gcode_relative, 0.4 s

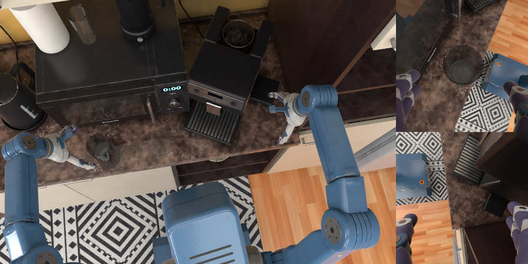R 530 -280 301, 17 20 -96, 98 -6 17, 126, tips 0 -75 146, 12 74 147, -12 74 147. L 555 346 229, 18 -46 -87, -93 -37 1, 122, tips 0 70 146, 12 -69 147, -12 -69 147. Camera 169 38 1406, 30 -5 -95, -16 -99 0

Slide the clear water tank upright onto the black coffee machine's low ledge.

T2 G91 G1 X12.2 Y-26.5 Z-50.2 A0.0 B0.0 C0.0 S90.7
T2 M100 (thumb) 0.0 -6.6 0.4
T2 M100 (index) 0.0 12.3 0.4
T2 M100 (middle) 0.0 12.3 0.4
